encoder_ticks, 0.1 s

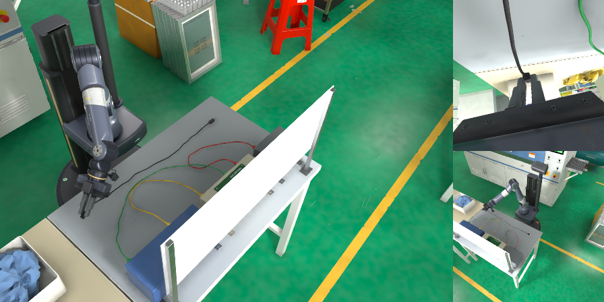R joints 32 26 91 -54 37 78, 459 -381 77, 20 -71 -68, 96 29 -1, 12. Torso joints 309. Base. Camera 1277 -707 1345, -38 53 -76, 76 64 6
2415,2340,3084,1433,2472,2935,12,309,0,0,2048

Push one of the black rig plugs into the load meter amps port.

2419,2328,3068,1509,2410,2784,0,309,0,0,2048
